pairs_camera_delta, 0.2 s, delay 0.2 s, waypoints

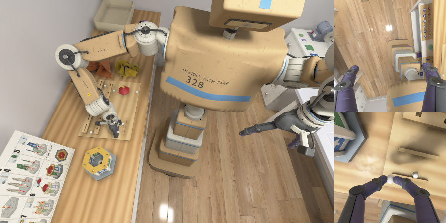R -288 117 928, -9 50 86, -11 -86 49, 10, tips 0 -13 146, 0 13 146. L 309 85 489, -8 50 86, -97 -24 5, 126, tips 0 75 146, 0 -74 147. Base. Camera 972, 8 -50 -86

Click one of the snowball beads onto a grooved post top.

R: position x=-26 y=+52 z=-90 rotation rx=+0.4 ry=+0.0 rz=+0.1 grip=-10 thumb thumb_x=+0 thumb_y=+12 thumb_z=-5 index index_x=+0 index_y=-17 index_z=-7 | L: position x=+0 y=+0 z=+0 rotation rx=+0.0 ry=-0.1 rz=+0.0 | base forward=+0 left=+0 turn_left=+0.0
